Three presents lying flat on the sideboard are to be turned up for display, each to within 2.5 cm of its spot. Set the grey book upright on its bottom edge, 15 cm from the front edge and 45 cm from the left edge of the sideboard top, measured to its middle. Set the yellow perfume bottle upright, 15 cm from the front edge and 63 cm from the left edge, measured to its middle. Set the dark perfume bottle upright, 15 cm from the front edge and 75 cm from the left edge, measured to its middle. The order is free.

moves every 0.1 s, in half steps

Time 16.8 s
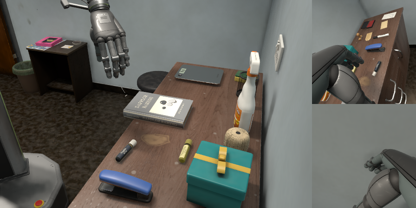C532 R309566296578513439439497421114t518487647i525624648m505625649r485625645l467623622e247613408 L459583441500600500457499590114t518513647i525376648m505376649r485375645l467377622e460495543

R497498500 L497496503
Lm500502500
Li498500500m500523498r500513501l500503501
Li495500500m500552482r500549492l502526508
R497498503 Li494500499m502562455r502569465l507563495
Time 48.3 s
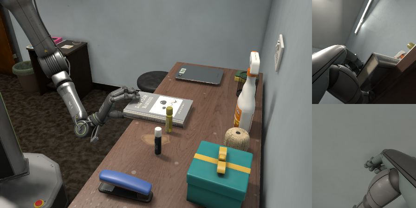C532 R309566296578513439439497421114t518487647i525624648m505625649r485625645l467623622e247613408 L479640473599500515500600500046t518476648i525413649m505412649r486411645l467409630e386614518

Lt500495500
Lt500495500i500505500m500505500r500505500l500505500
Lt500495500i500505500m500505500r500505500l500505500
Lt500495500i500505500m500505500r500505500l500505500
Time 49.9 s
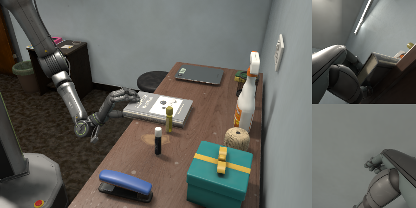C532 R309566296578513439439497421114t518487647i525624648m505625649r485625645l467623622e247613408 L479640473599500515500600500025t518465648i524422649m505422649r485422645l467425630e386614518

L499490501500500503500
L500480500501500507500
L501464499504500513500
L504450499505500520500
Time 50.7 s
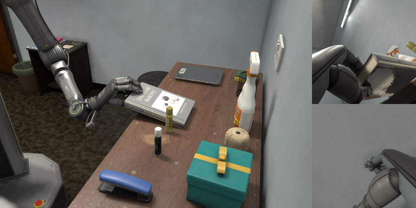C532 R309566297578513439439497421114t518487647i525624648m505625649r485625645l467623622e247613408 L482628472596521517477597508025t518466648i524423649m505422648r486422645l467425630e381611534

L530406488515500541500
L536408485515502541500
L541410482515502541500
L547416480515502541500
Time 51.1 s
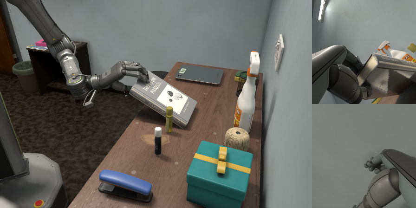C532 R309566296578513439439497421114t518487647i525624648m505625649r485625645l467623622e247613408 L488614470588543519454587516025t518466648i524423649m505422648r486422645l467425630e391605543

L551420478515500541500
L556424477516500543500
L561428474516500543500
L564434474515500544500
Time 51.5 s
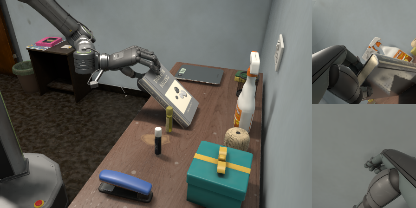C532 R309566296578513439439497421114t518487647i525624648m505625649r485625645l467623622e247613408 L497603467574562524433571524025t518466648i524423649m505422648r486422645l467425630e416593544

L568440473515500544500
L571444473515500544500
L575450472518500544500
L578456472516500543500
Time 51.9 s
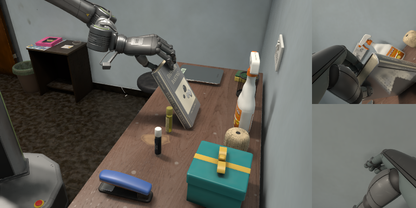C532 R309566297578513439439497421114t518487647i525624648m505625649r485625645l467623622e247613408 L507596463559576529419552529025t518466648i524423649m505422648r486423644l467425630e442572540

L581460472515500544500
L583462473515498544500
L579460484515498544500
L571460498513500543500
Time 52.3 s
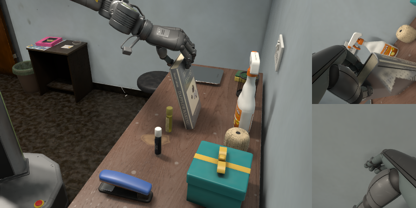C532 R309566296578514439439497421114t518487647i525624648m505625649r485625645l467623622e247613408 L522591458534586539408522532025t519465648i524422649m505422648r486423644l467425630e456556530

L552462525511500537500
L529464550508502528500
L506474567505502517500
L487482571t501456480i500527491
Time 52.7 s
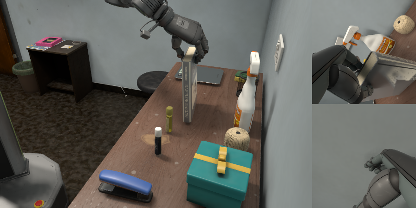C532 R309566296578514439439497421114t518487647i525624648m505625649r485625645l467623622e247613408 L529587463518588543406503533025t521465648i524421649m505422648r486424644l467425630e462541531

L479494562
L478502549500500500500
L484510532
L490514515
